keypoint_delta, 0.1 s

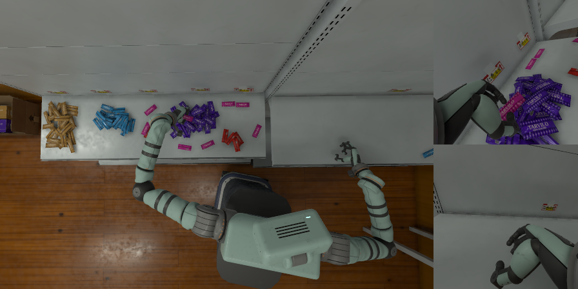R 551 1047 20, -55 79 27, 44 0 90, 22, tips 13 15 90, 13 63 92, 5 36 62. L -164 1084 182, 20 97 -15, -39 -7 -92, 12, tips 15 -22 91, 14 -55 92, 5 -38 52. Base. Camera 1174, -1 100 4, 100 1 0

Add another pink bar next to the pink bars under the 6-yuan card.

R500500500498500496502500504t500500500i499500500m500500500 L540501510531495513519492492t499496498i501507497m500500500 B500500500
